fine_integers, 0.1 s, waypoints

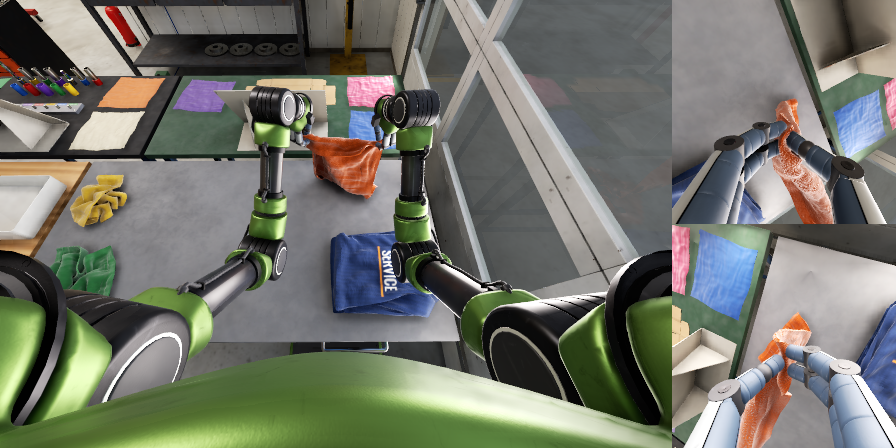R 668 -137 1114, 29 0 -96, -87 -42 -26, 1, tips 0 -8 146, 12 10 146, -12 10 146. L 676 97 1115, 30 0 -95, 83 -49 26, 0, tips 0 9 145, 12 -5 147, -12 -6 147. Base. Head 0 62. Camera 99 0 1634, 47 0 -88, 0 -100 0
66820,-13668,111372,-25014,15903,-3720,102,0,-806,14599,1152,1007,14641,-1152,1005,14645,67633,9685,111485,25562,14959,3864,0,0,939,14457,1151,-546,14656,-1152,-590,14653,0,0,0,-5,10825

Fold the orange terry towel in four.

67387,-13331,113744,-24941,15854,-3870,0,0,1953,13032,1151,-959,13705,-1152,-1091,13694,67287,10482,113900,24994,15673,3964,4,0,-1493,13081,1151,1420,13618,-1151,1417,13633,-54,-52,-1,22,10828
